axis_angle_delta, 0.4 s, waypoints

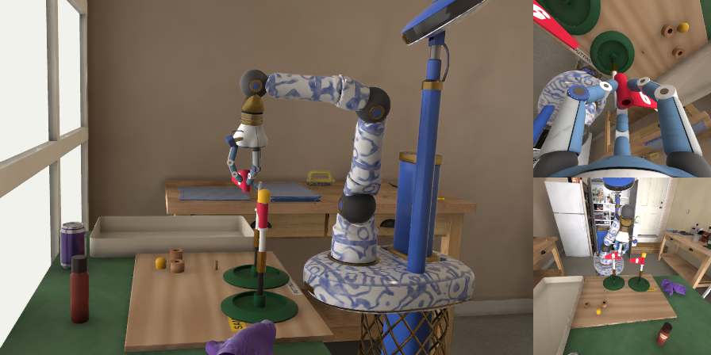R 434 39 309, -1 -15 -99, 12 -98 14, 15, tips 0 -15 146, 15 8 146, -13 7 146. Base. Camera 905 1341 521, -37 -92 -15, -93 37 4

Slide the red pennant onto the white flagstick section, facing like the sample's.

position: -5.0 -2.5 3.1; rotation: -0.18 -0.12 -0.98 15.7; gripper: 0.0; thumb: 0.0 1.3 -0.6; index: -1.5 -1.0 -0.9; middle: 1.5 -0.8 -0.8
base: 0.0 0.0 0.0
